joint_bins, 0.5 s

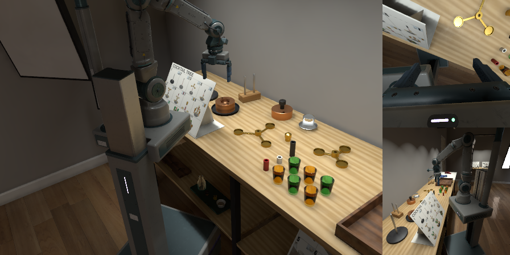R joints 18 -6 -26 131 -3 54 -42, 275 -223 328, 0 0 -100, 0 -100 0, 110. Torso joints 613. Base. Camera -1038 -852 923, 74 45 -50, 47 -88 -8

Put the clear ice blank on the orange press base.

128 128 128 128 128 128 129 255 128 145 127 114
